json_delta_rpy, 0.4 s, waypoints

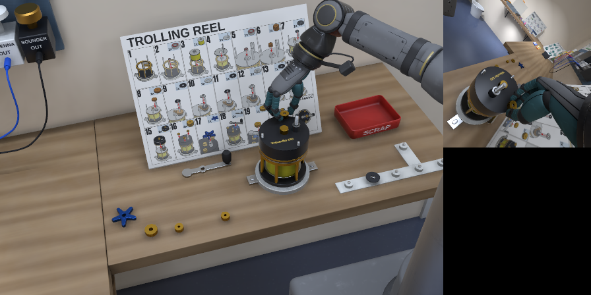R 535 74 962, 1 -1 -100, -14 99 -1, 14, tips 13 26 105, 20 54 105, 5 52 105. Base. Camera -220 350 1658, 70 -13 -70, -23 -97 -6

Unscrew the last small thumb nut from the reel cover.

{"arm": {"position": {"x": -1.3, "y": 0.4, "z": 1.3}, "rotation": {"roll": 0.8, "pitch": 0.4, "yaw": -58.9}, "grip": 0.26, "thumb": {"thumb_x": 0.9, "thumb_y": -3.5, "thumb_z": 0.0}, "index": {"index_x": 0.0, "index_y": 3.0, "index_z": 0.0}, "middle": {"middle_x": 0.0, "middle_y": 4.0, "middle_z": 0.0}}, "base": {"forward": 0.1, "left": -0.1, "turn_left": 0.0}}
